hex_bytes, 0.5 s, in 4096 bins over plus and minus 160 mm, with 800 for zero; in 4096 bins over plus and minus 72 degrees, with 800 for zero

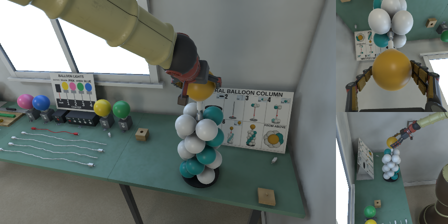R 71 345 600, 24 66 71, -94 -1 34, 108. Camera 822, -6 60 80, 99 10 0

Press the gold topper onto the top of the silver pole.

8158168318008008003E1
